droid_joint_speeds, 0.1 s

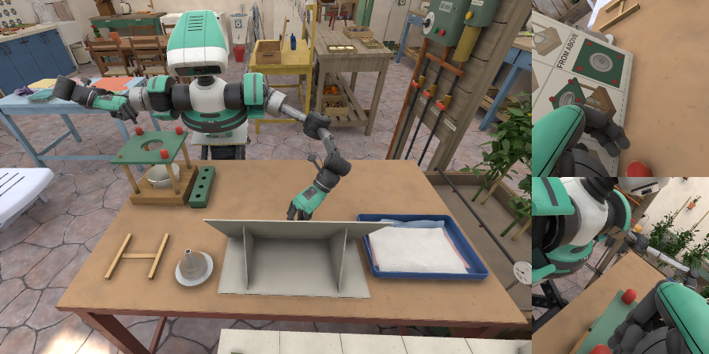R joints 112 94 -70 119 157 -93 -56, 299 -249 271, -14 28 -95, -15 94 30, 0, tips 21 44 80, 17 48 125, 6 44 75, -10 40 66, -22 38 59. L joints 72 59 -46 70 102 -78 -60, 601 369 50, 4 -2 -100, -47 88 -3, 34, tips 15 -24 124, 24 -73 125, 6 -72 125, -10 -40 66, -22 -39 59. Torso joints 161. Base. Camera 1163 283 696, -77 -3 -63, -2 100 -3

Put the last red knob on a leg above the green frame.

[-0.03, 0.04, -0.02, 0.05, -0.01, 0.03, -0.04, 1.00, 0.000, 0.000, 0.000, 0.000, 0.000, 0.000, 0.000, 0.000, 0.000, 0.000, 0.000, 0.000, 0.000, 0.000, 0.000, -0.11, -0.01, 0.00, -0.01, 0.00, 0.10, -0.07, 0.60, 0.000, 0.000, 0.000, 0.000, 0.000, 0.000, 0.000, 0.000, 0.000, 0.000, 0.000, 0.000, 0.000, 0.000, 0.000, 0.000, 0.000, 0.000, 0.00]
